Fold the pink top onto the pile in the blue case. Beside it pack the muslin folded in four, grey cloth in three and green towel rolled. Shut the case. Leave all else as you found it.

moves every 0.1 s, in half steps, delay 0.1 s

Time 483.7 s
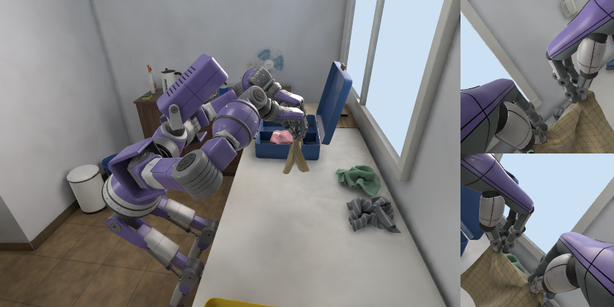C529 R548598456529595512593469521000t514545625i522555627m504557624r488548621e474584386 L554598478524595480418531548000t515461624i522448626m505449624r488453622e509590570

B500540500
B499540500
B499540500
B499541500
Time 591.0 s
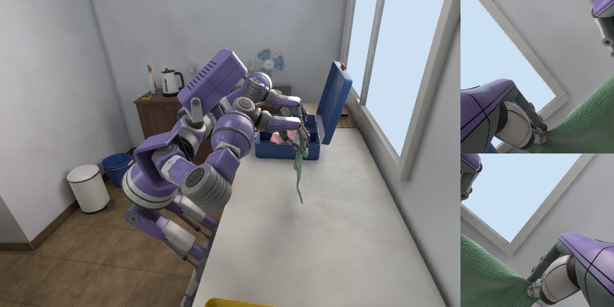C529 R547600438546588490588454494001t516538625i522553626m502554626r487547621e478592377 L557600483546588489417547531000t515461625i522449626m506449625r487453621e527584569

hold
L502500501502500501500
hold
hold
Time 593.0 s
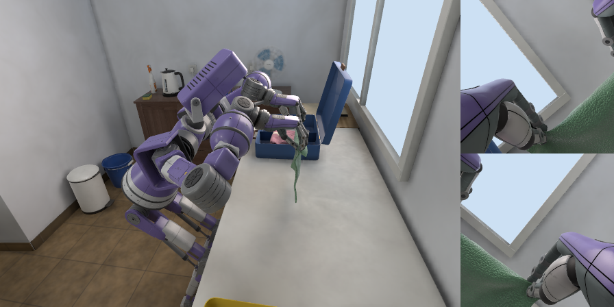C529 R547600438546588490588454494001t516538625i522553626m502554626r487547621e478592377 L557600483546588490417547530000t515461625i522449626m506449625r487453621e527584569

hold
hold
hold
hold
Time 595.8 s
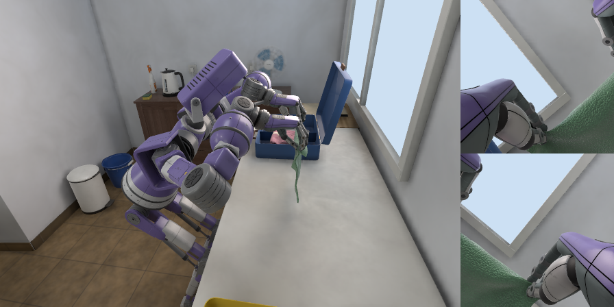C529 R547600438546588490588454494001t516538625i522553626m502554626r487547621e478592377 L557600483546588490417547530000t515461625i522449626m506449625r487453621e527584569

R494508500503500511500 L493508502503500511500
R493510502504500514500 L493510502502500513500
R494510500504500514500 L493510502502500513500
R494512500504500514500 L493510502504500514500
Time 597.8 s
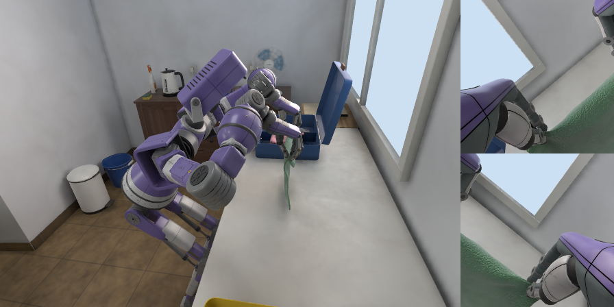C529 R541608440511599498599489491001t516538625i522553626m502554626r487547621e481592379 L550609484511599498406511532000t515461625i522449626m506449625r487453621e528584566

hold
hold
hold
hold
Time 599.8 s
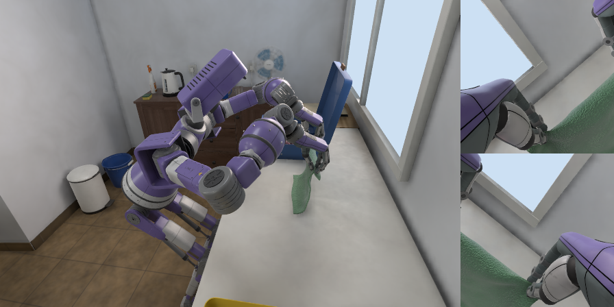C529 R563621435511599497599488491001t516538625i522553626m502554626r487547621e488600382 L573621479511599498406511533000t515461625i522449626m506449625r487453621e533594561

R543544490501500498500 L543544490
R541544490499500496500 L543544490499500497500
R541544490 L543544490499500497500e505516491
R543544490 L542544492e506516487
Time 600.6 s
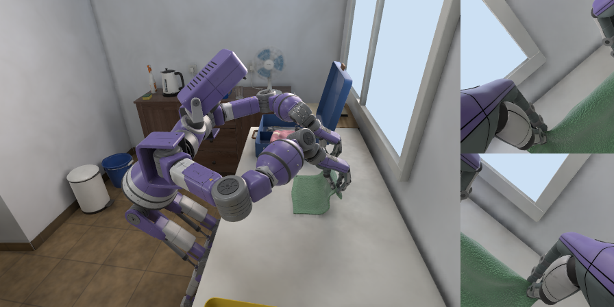C529 R581640431515599497598485491001t516538625i522553626m502554626r487547621e493609386 L591639475514599497407515533000t515461625i522449626m506449625r487453621e536604556

R541546490499500497500 L542546492
R540544492 L542544492499500497500
R543544490499502497500 L543544490
R545542489 L543542488
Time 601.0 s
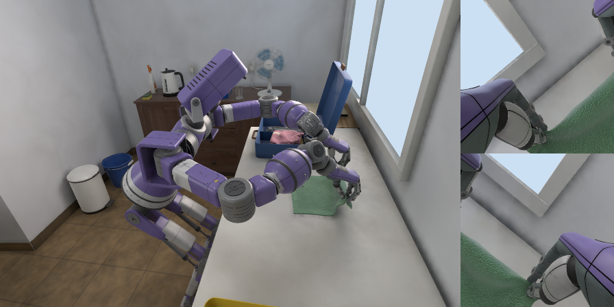C529 R590649429516599496598484491001t516538625i522553626m502554626r487547621e497613390 L600649473516599497407516533000t515461625i522449626m506449625r487453621e537609551

R543540488501500498500 L543538490
R537534490 L538532493
R527524494 L529524494
R516512497 L516512497e502500488
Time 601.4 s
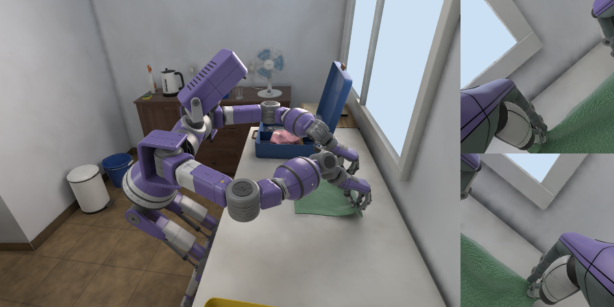C529 R599657427516599497598484491001t516538625i522553626m502554626r487547621e500617395 L608657472516599497407516533000t515461625i522449626m506449625r487453621e538613545

Re503496503
hold
hold
hold
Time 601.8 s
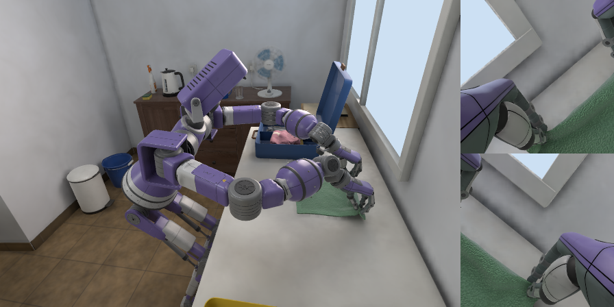C529 R600658427517599497598483491001t516538625i522553626m502554626r487547621e501616395 L610657471516599497407517533000t515461625i522449626m506449625r487453621e538613545

hold
hold
R496506501501500504500 L495508503501500503500
R491512503501500509500 L491514503502498507500
R488516505503500511500 L488520505502498513500
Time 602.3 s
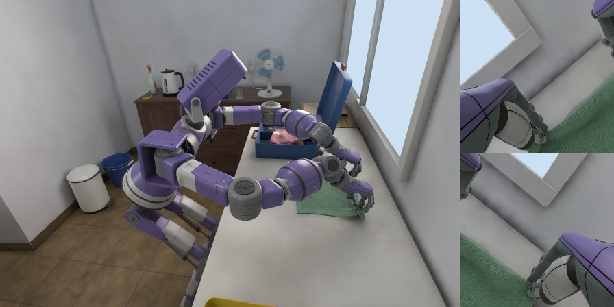C529 R599659427514599497599486491001t516538625i522553626m502554626r487547621e501617395 L609659471514599497407515533000t515461625i522449626m506449625r487453621e538613545

R488518505502500513500 L489520503503498516500
R490518505503500516500 L489518503503500516500
R492516504503500516500 L489516501503500516500
R493512502502500513500 L494512500502500513500
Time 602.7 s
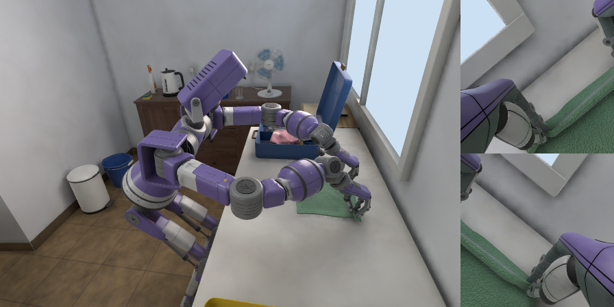C529 R597662428505600499599495490001t516538625i522553626m502554626r487547621e502617397 L606662472505600499406505533000t515461625i522449626m506449625r487453621e538614544

R496510501503500511500 L496510499501500509500
L498508499
L498506499501500503500
Ri497476489
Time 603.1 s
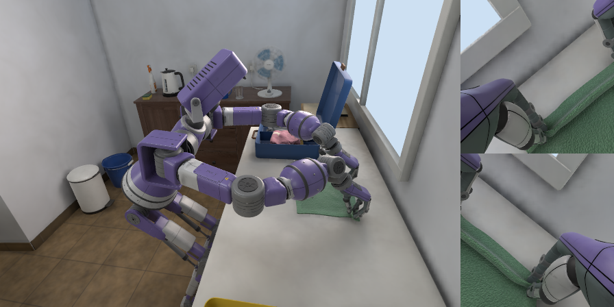C529 R596663428499600501600501490001t516538625i522553626m502554626r487547621e503617398 L605663472499600500405499533000t515461625i521449626m506449625r487453621e538614542

hold
Rt504539480i497477489m503488494 L500506500t505461480
R502504501t503529487i499486493m502495496r500505501 L502506501t504472487i498514494m499504497r500494501
R504504499t500505496i500503498m501507499r500511501 L503506499t501496496i499496499m498491499r500489500
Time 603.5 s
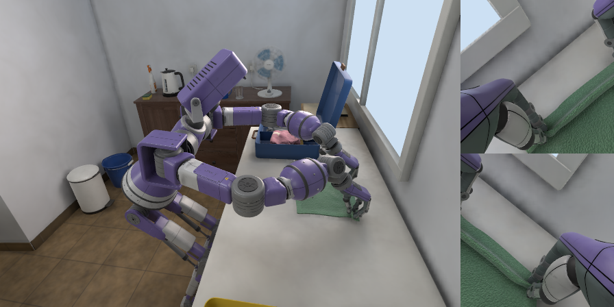C529 R596663428499600501600501490001t516537625i521553626m503553626r487547621e503617398 L605663472499600500405499533000t515461625i521449626m506449625r487453621e538614541

R506504500t499489499i500515499m501512499r500520501 L504506499t500513499i500485500m499485500r500481501
R506502500t499485500i499516499m501514500r500514500 L507506498t501516500i501482500m500485501r501487500
R506500500t499485501i499515500m501512501r501508499 Lt501516501i501483499m500486501r500491500
R504500499t500494500i500505500m501505500r500505499 L505502497t501506500i500488498m500489501r500494499
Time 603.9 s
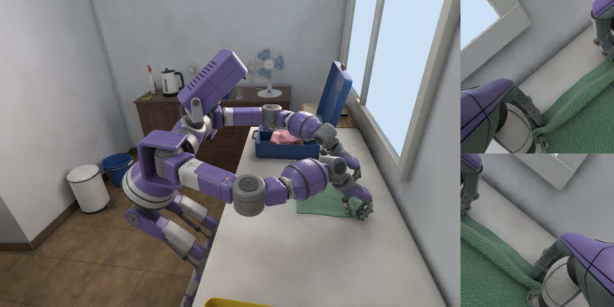C529 R597664428498600501600502490029t515525624i521570625m504569625r487566622e504617400 L606664472499600500406499533028t515475624i521431625m504433624r488435622e538614540

R504500499t500499500m500501500r500504500 Lt500501500m500491501
R504500499i500498500m500499500 L505502497t500499500i500499500
R506500500 L504502499i500504501
R506500500 L504502499t501489498i500502501m499500500
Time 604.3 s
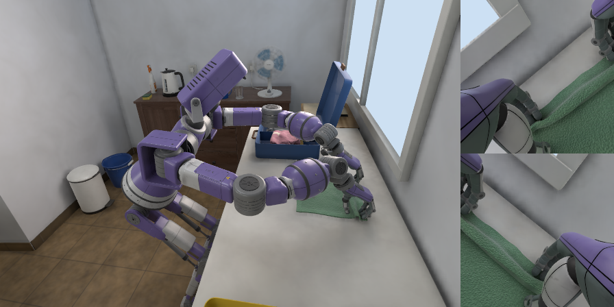C529 R598664428498600501600502490031t515524624i521570625m504570625r487570622e505617400 L607664471499600500405499533034t515476624i521427624m504427625r488430621e538614539

L504502499t502477494i499508499m500505499
Lt503468488i499514497m500509498
Lt499510502i500499501m500500501
Lt498522506i501496502m500499502
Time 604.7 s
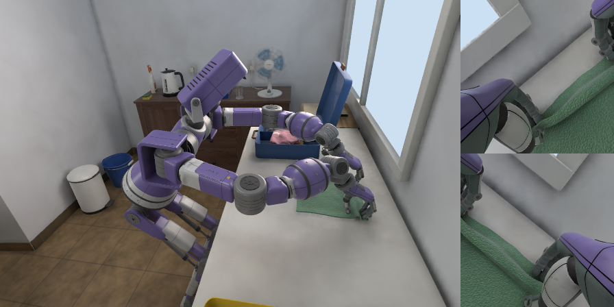C529 R598664428498600501600502490031t515524624i521570625m504570625r487570622e505617401 L608664471499600500405499533003t517452618i520435624m504433623r488430621e538614539

Lt498525506m500497502
Lt499509502i500498501m500498502
Lt500502500
Lt500499500m500497502
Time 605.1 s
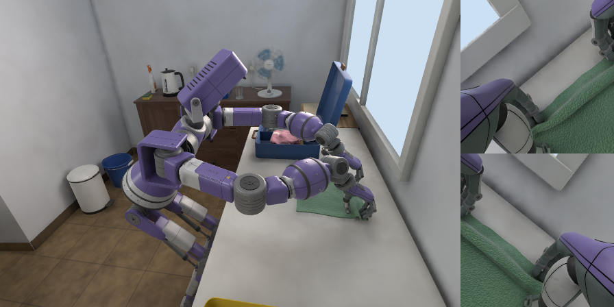C529 R598664428499600501600501490031t515524624i521570625m504570625r487570622e505617401 L608664471499600500405499533030t515476624i521430626m504432625r488430621e538614539

Rt500497500i500503500m500503500r500504500 Lt500501500i500498500m500495502r500498500
R500502500t500491500i500509500m500509500r500509500 Lt500507500i500491499m500488501r500493500
R500504500t500486500i500514500m500514500r500513500 L500504500t500512500i500484499m500481500r500487500
R500506500t500488500i500512500m500512500r500512500 L500506500t500513500i500484499m500477499r500487500
R500508500 Li500493500m500481499
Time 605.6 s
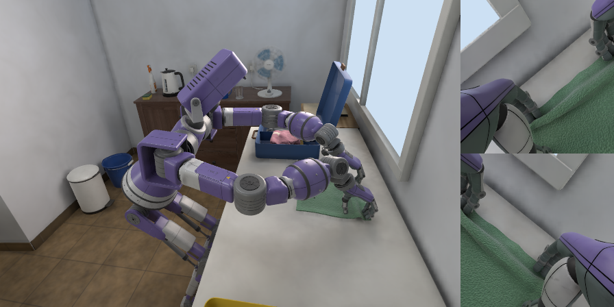C529 R598664428499600500600501490056t515512624i521583625m504582625r487583622e505617401 L608664471499600500405499533057t515487625i521415625m504416625r487418621e538614539

Rm500504500 Lm500487499
Rt500498500i500502500m500503500 L502504501m500495500
Rm500503501 L500504500i500502500m500499500
R502506501m500503501 L500506500t501494500i500503501r500501500
Lt501486499i500507500m500504501
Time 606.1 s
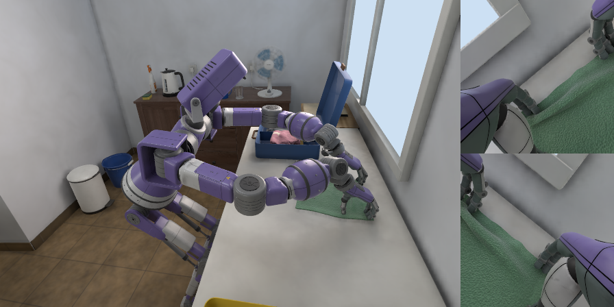C529 R598664428499600500600501490062t515509624i521585625m504585625r487586622e505617401 L608664471499600500405499533067t515491625i521414625m504405624r488414621e538615539

Ri501502501 Lt501478497i500512499m500508500
R500506500 Lt501479496i500513499m500509500r500502500
L500508500t501489498i500509499m500508500r500506500
Ri500501500 Lt500498500i500505500m500506500r500508500
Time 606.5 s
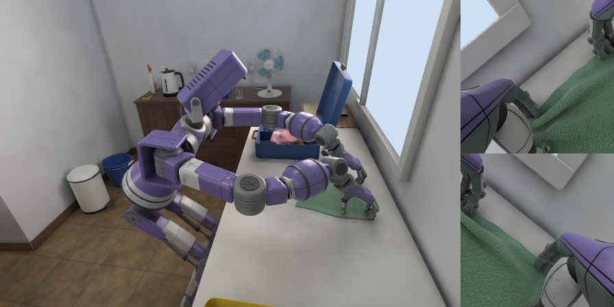C529 R598664428499600500600501490063t515508624i521586626m504586625r487586622e505618401 L608664471499600500405499533034t516469622i521425625m504413625r488416621e538615539

Lt499503501m500505500r500508500
Rt501499500 Lt499505502r500506500
L500508500r500504500
Lt500504501r500503500
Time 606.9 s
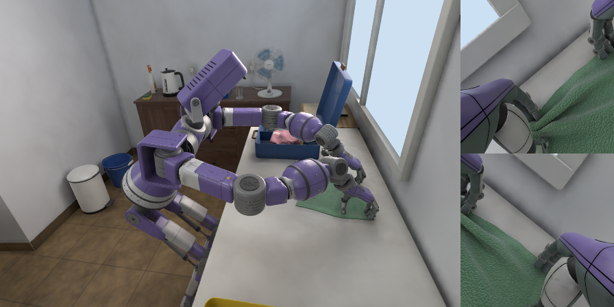C529 R598664428499600500600501490063t515508624i521586626m504586625r487586622e505618401 L608664471500600500405500533033t515471623i521428625m504419624r488425621e538615539

Rt500499500m500501501 Li500500501m500501501
R500508500i500500499 Lt500503501
hold
Rm500501500 Lr500501500
R500506500 Lm500501500r500502500
hold
L498508499
hold
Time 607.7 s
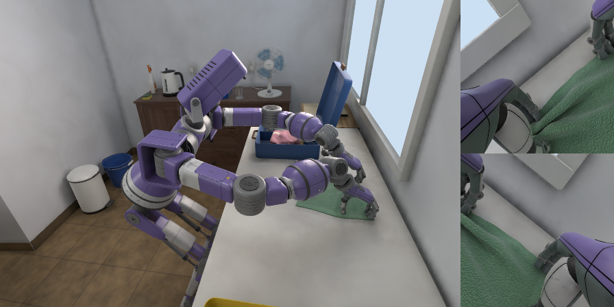C529 R598664428499600500600501490063t515508624i521586625m504586625r487586622e505618401 L608664471500600500405500533035t515474624i521428626m504420625r488429621e538615539

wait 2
Ri499499501 L502506501t500503500i500499500m500499500r500499501
Rt499499500 L503504499t500509501i500493500m500497500r500493501
L504504499t500516500i500487500m500493500r500486500
L504504499t500517500i500486500m500493500r500487500
L507506498t500514500i500488500m500494501r500488499
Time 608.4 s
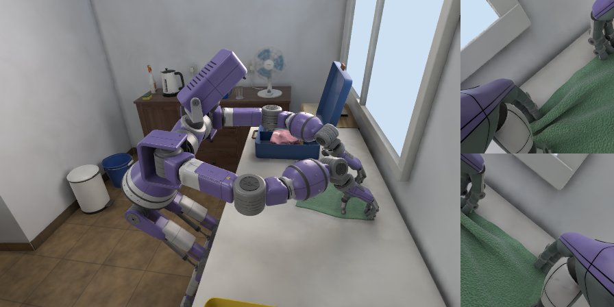C529 R598664428499600500600501490062t515508624i521585626m504586625r487586622e505618401 L608664471499600500406499533053t515485625i521420626m504416625r488419622e538615538

Rm500500501 Lt500510500i500492500r500495500
Lt500506499i501494499m500497500
L502504501
R500508500i501500499 Lt500495500i500502500m500501500r500505500
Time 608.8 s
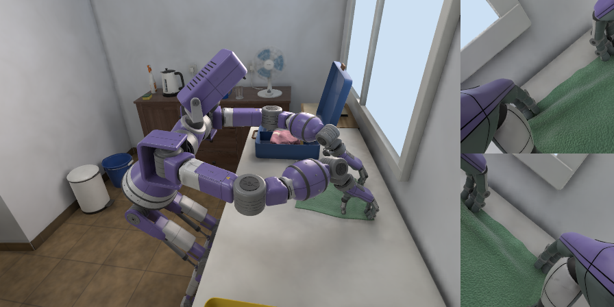C529 R598664428499600500600501490062t515508624i520585626m504585626r487586622e505618401 L609664471499600500406499533071t515497624i521410625m504412625r488412622e538615537

Lt500486501i499508501m500504500
Rm500501500 Lt501480500i499512501m500506500r500505500
Rt500500499 Lt501486499i500509500m500506500r500504500
Lt500493499i500506500m500506500r500506500
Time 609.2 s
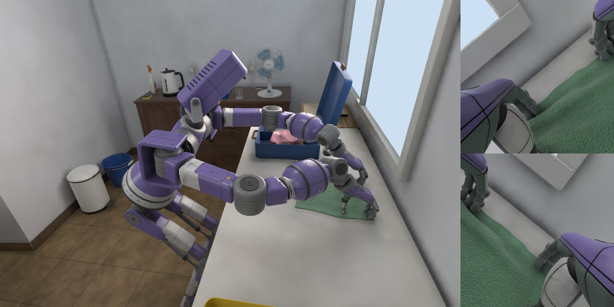C529 R598664428499600500600501490062t515508624i521585625m504585625r487586622e505618401 L609664471499600500406499533050t516482624i521418626m504416625r488417622e538615537

Li500505500m500507500r500508500
Lt500501500r500508500
Rt500500501i500500501 Lt500501500m500504500r500506500
Lm500503500r500504500
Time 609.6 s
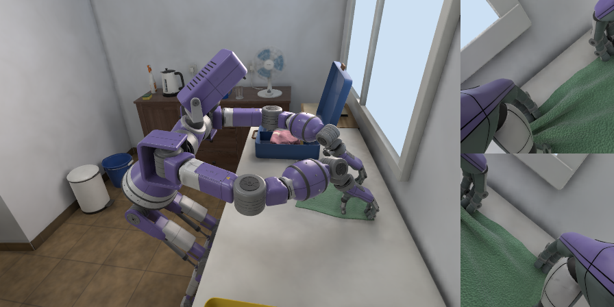C529 R598665428499600500600501490063t515508624i521585625m504585625r487586622e505618401 L609664471499600500406499533041t516479624i521423626m504423625r488426622e538615537

hold
Lt500501500r500502500
R500506500
R500492500 L499490502
R497470501 L497468501t499501501
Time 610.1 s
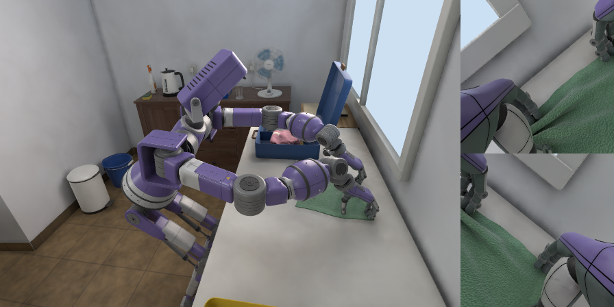C529 R598664428499600500600501490062t515508625i521585626m504585625r487586622e505617401 L609664471499600500406499533041t516480624i521423626m504426625r488430622e538614537

R489448503 L489446503
R475434507m500499500 L475434505t500502501m500498501r500497500
R475450505 L477450505t500507500i500495500m500493501r500488500
R487476502 L489476503t500512500i500489500m500487500r500484500
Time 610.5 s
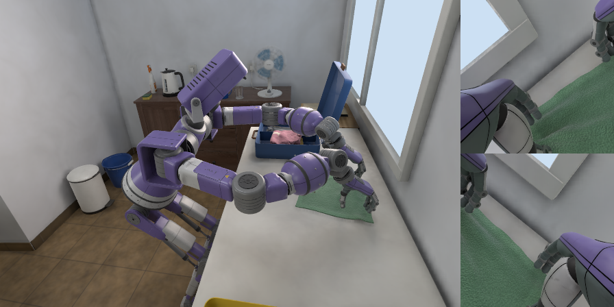C529 R595654429499600500600501490063t515508625i521585626m504586626r487586622e503613398 L606653471499600500406499533043t515482625i521424626m504425625r488428622e539609541

Lr500487500
hold
Rm500499500r500499500 L498500499t500497500i501500500m500501500r500501500
R480488504t500506500i500495500m500493500r500493500 L478488504t500490500i500507500m500508500r500508500
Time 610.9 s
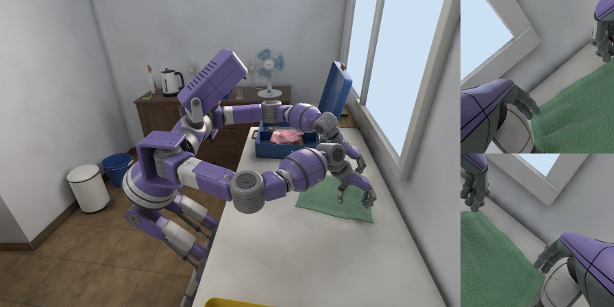C529 R594652429498600500600502490062t515508625i521585626m504585626r487586622e503612397 L605652472499600500405499533065t515493625i521413626m504413625r488413622e538609541

R451472510499500497500t500511500i500490500m500488500r500488500e475484465 L451472510t500488500i500511500m500512500r500511500e493480544
R431466514t500511500i500489500m500488500r500488500e464482455 L430466516t500489500i500511500m500512500r500512500e493476555
R423472518t500510500m500494500r500495500e464486460 L421472517t500500499i500501500m500501500r500505500e492482554
R421480517t500503500i500494500m500496500r500496500 L421480517t501490498i500506499m500503499r500505500e491492548
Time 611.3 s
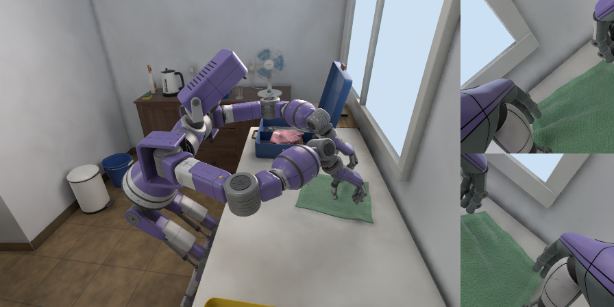C529 R584647431500600500600500490040t515519625i521575626m504573626r487574622e497610389 L594647474500600500405500533040t515480625i521425626m504426625r488426622e537605551

R424484516t500503500 L423484518t500498500i500505500m500504500e491492543
R422488515t500503499i500495499m500497499 L421488519t500498500e489492543
R420488515t500502500i500499500m500500499 L418488521t500497500i500503500m500501500e486490544
R420490515 L418490521t501482496i500510498m500504499e487488536
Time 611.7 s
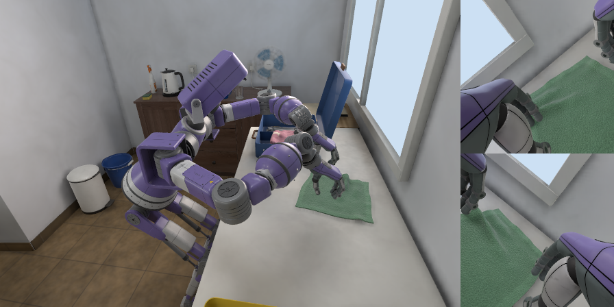C529 R570644434500600500600500490033t515523624i521570626m504570625r487571622e491609384 L580644477500600500405500533033t515477624i521429626m504429625r488429622e536604558

R422492514m500501500 L420494521t500501500i500501500m500501500
R422494514499498502500 L422496522500502500500t500506501i500497500
R423496512 L422498522
R434498511 L431496520i500498500
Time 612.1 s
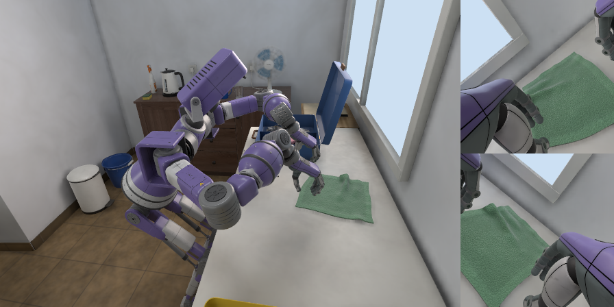C529 R553642437500600500600500491032t515523625i521570626m504571625r487571622e484608379 L563642482500600500406500533027t515473624i521432625m504430625r488429622e533603565

R445500508 L445498516
R467500504 L468500509
hold
L498500499
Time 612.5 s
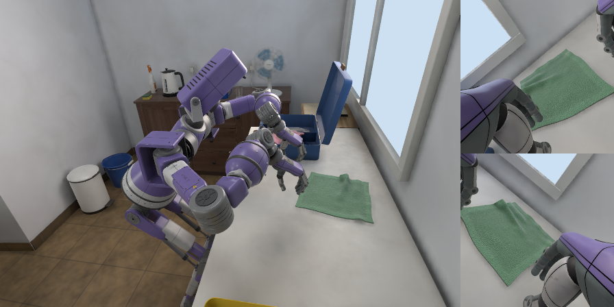C529 R541642438500600500600500491032t515523625i521570626m504571625r487571622e480608376 L552642485500600500406500533032t515477624i521430625m504430625r488429622e531603569

hold
L500500500
R505502504500502500500 L510500501
R515502507500506500500 L523502501500504500500
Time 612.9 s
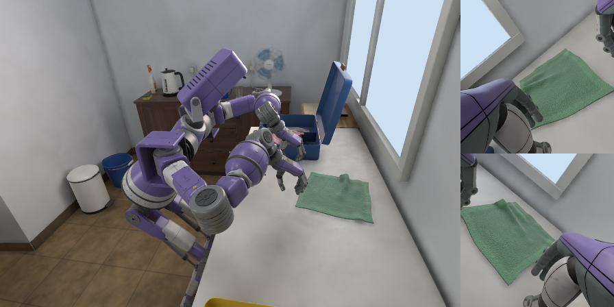C529 R542642438500600500600500491032t515523625i521570626m504571625r487571622e480608376 L552642485500600500406500533032t515477624i521430625m504430625r488429622e531603569

R523506507500508500500 L537506501500508500500e497502510
R529508509500510500500e524498516 L545510504500510500500e497504510
R530512511500512500500 L549512503500510500500e497510510
R532512512501514498500 L550514501500510500500e499510504
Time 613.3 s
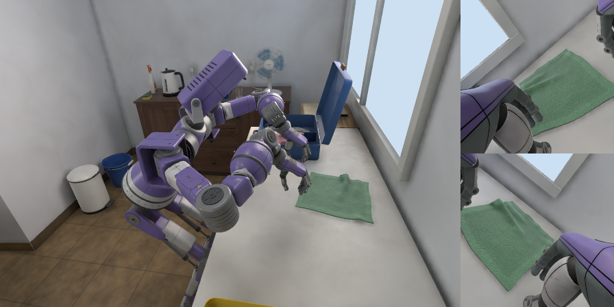C529 R547643440500600500599500485032t515523625i521570626m504571625r487571622e485607379 L559643485500600500408500539032t515477624i521430625m504430625r488429622e531604570

R530524511502514501500 L549524503500512500500
R528524511502514501500 L546524502501512498500
R526528512500516500500 L542528500501512498500
R524530512500516500500 L540530498498514499500
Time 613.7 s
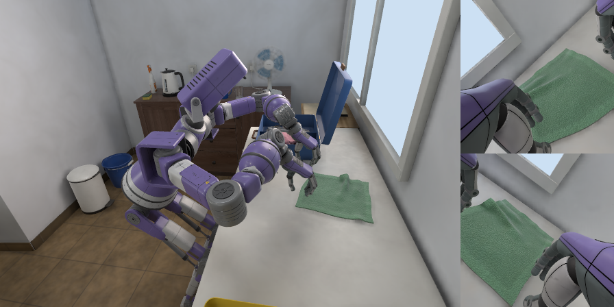C529 R553648442499600501597501475032t515523625i521570626m504571625r487571622e491610384 L569648486500600501411499546032t515477624i521430625m504430625r488429622e531607570

R521534513500516500500 L536534499498514499500
R519538512500516500500 L532538497500514500500
R515542511500510500500 L526542496
R512546510500504500500 L523546495
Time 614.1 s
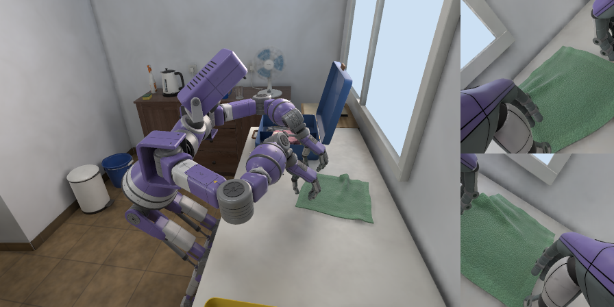C529 R557654445499600501594501465032t515523625i521570626m504571625r487571622e495613388 L576654485500600500416499554032t515477624i521430625m504430625r488429622e531610570

R508542509 L514542496
R506532506 L509532499e501510498
R503520503 L504520499
hold
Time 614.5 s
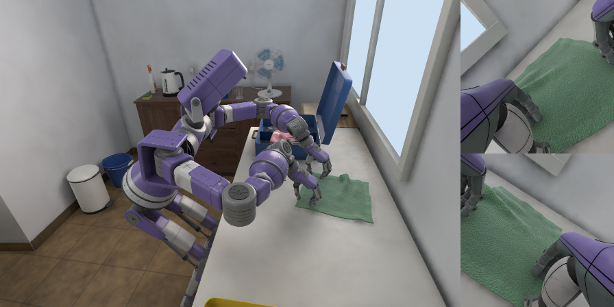C529 R559663447499600501593501463032t515523625i521570626m504571625r487571622e497618390 L580663485500600501416499555032t515477624i521430625m504430625r488429622e532614568

hold
hold
hold
R500504500 L500504500
L500508500
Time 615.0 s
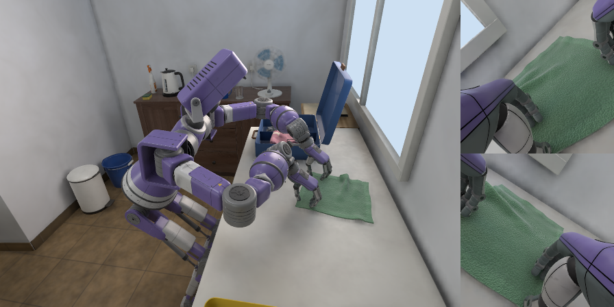C529 R559663447499600501593501463032t515523625i521570626m504571625r487571622e497618390 L580663485500600500416500555032t515477624i521430625m504430625r488429622e532615568

R500504500 L500508500
R500504500 L500508500
R500506500 L500510500
R500506500
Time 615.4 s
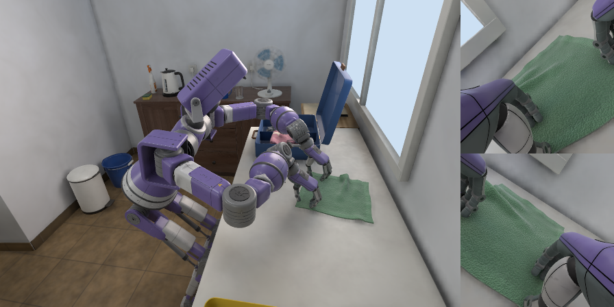C529 R559664447499600501593501463032t515523625i521570626m504571625r487571622e497618390 L580665484500600500416500555032t515477624i521430625m504430625r488429622e532615568

hold
R500506500 Lm500499501
Ri500500499m500500501 Lt499500501i500499501
R500506500 L499510502
Lm500498501
hold
Rt500500499
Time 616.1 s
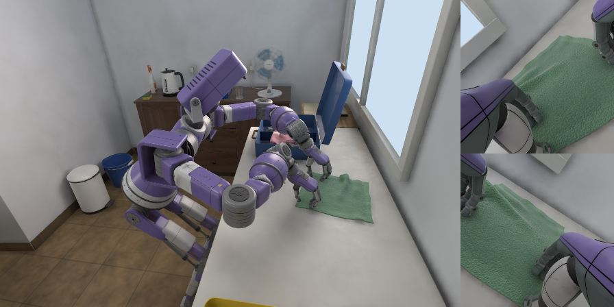C529 R559665447499600501593501463032t515523624i521570625m504570625r487571622e497619390 L580664484500600500416500555031t515477625i521430626m504430625r488429622e532615568

Lt499500499
Rt500505500i500498500m500496500r500495500 Lt500494499i500505500m500503500r500505500
R500508500t500504500i500497500m500495500r500494500 L499510502i500506500m500505500r500506500
Rm500495500r500494500 Li500507500m500505500r500506500
Rt500504500i500497500m500496500r500494500 Lt500496500i500507499m500505500r500506500
Ri500497500m500496500r500494500 Li500507499m500505500r500506500
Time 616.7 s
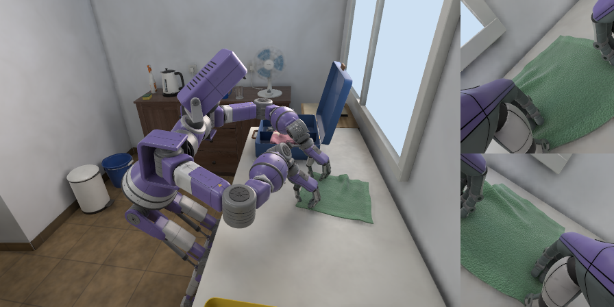C529 R559665447500600501593501463025t515527624i521567625m504565625r487565622e497619390 L580664484501600500416501555021t515471624i521436626m504435625r488436622e532615568

Rt500504500m500496500r500494500 Lt500497500i500506499m500505500r500506499
Rt500504500i500497500m500496500r500494500 Lt500496500i500505500m500504500r500506499
Rt500504500i500497501m500496501r500494500 Lt500496500i500504500m500504500r500506500
Rt500504500m500496501r500494499 L500510500t500496500i500505500m500504500
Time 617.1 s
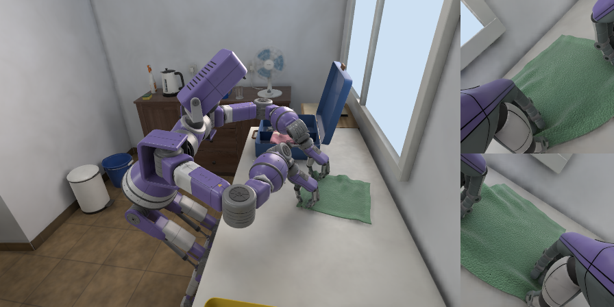C529 R559665447499600501593501463015t515531624i521563625m504560625r487556622e497619390 L580665484500600500416500555010t515467624i521443625m504442625r488444622e532615568

R500508500t500505500i500496500m500496500r500494499 Lt500495500i500505500m500504501r500505500
Rt500505500i500495500m500495500r500494500 Lt500495500i500505500m500504501r500506500
Rt500505500i500495500m500495500r500495500 Lt500494500i500506500m500504501r500505500
Rt500505500i500495500m500495500 Lt500493500i500507499m500505500r500504500
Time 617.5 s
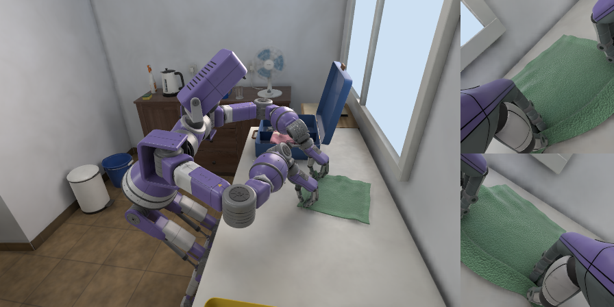C529 R559665447500600501593501463006t515536625i521557626m504555625r487548622e497619390 L580664484500600500416500555004t515466625i521447626m504446626r487451622e532615568

Rt500506500i500495500m500495500 Lt500497499i500507498m500506499
R500508500i500494500m500495500 Lt500492498m500503499
Rt500502499i500494499m500499499 L499512502t502477492i498514495m500507497
R498508499i500492498 L499510502t504464484i497520490m501510494
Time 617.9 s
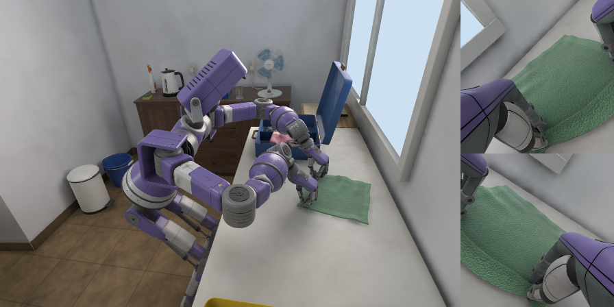C529 R559664447500600501593501463002t515536626i521553626m504552626r487547621e497619390 L580664484500600500416500555002t515466626i521449626m504449626r487453622e532615568

Rt501516495i499492497m500495498 Lt505458479i497525488m501512493
Rt503529489i498486494m500491497
Rt505541480i497479489m501488494
Rt505540479i498477489
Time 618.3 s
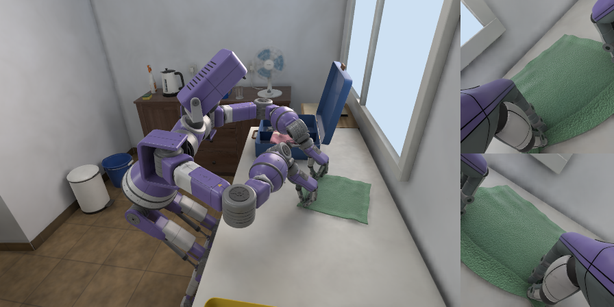C529 R559664447499600501593501463000t515538625i521553626m504550625r487547621e497619390 L579664484500600500416500555000t515464625i521449626m502450625r487453622e532615568

R501508498 Lm503510494
L501510503
hold
R501508498t505539479
